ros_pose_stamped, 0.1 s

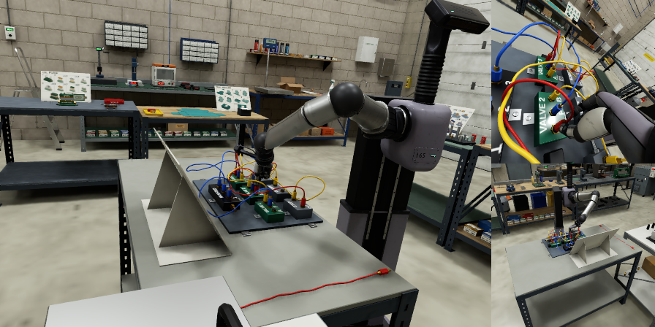R -30 -520 92, -9 -14 -99, -87 50 1, 3, tips 13 28 105, 14 51 106, 5 37 62, -8 34 55. Base. Camera 1104 -745 503, -95 15 -29, 13 99 8
pose: {position: {x: -0.0305, y: -0.5200, z: 0.0921}, orientation: {x: 0.498, y: -0.863, z: 0.041, w: 0.075}}
gripper: {position: 0.0034}
thumb: {thumb_x: 0.0129, thumb_y: 0.0277, thumb_z: 0.1050}
index: {index_x: 0.0135, index_y: 0.0508, index_z: 0.1057}
middle: {middle_x: 0.0054, middle_y: 0.0366, middle_z: 0.0623}
ring: {ring_x: -0.0081, ring_y: 0.0339, ring_z: 0.0552}
base: {forward: 0.0000, left: 0.0000, turn_left: 0.000}

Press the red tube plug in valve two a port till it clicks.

pose: {position: {x: -0.0300, y: -0.5201, z: 0.0922}, orientation: {x: 0.499, y: -0.863, z: 0.038, w: 0.071}}
gripper: {position: 0.0000}
thumb: {thumb_x: 0.0129, thumb_y: 0.0307, thumb_z: 0.1050}
index: {index_x: 0.0135, index_y: 0.0479, index_z: 0.1057}
middle: {middle_x: 0.0054, middle_y: 0.0366, middle_z: 0.0629}
ring: {ring_x: -0.0081, ring_y: 0.0338, ring_z: 0.0552}
base: {forward: -0.0001, left: 0.0000, turn_left: 0.000}
